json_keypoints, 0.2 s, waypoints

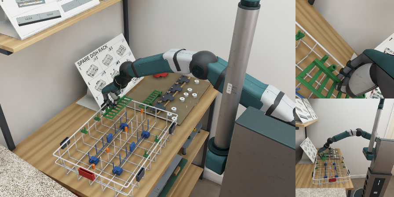R -7 748 143, 8 -7 -99, -16 98 -8, 3, tips 15 36 124, 24 54 125, 6 54 126. Base. Camera -777 -96 998, 63 51 -58, 63 -77 0
{"arm": {"points": [-15.6, 756.4, 262.7, -4.7, 736.6, 144.3, -8.4, 759.0, 142.4], "thumb": [15.0, 36.5, 124.4], "index": [24.1, 54.1, 125.3], "middle": [6.0, 54.5, 125.6]}, "base": [0.0, 0.0, 0.000]}

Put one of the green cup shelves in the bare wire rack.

{"arm": {"points": [-14.5, 756.6, 262.8, -3.9, 738.0, 144.3, -7.1, 757.7, 142.6], "thumb": [15.9, 49.8, 120.3], "index": [22.9, 49.0, 123.6], "middle": [5.5, 47.9, 122.6]}, "base": [-45.3, 0.2, -0.008]}
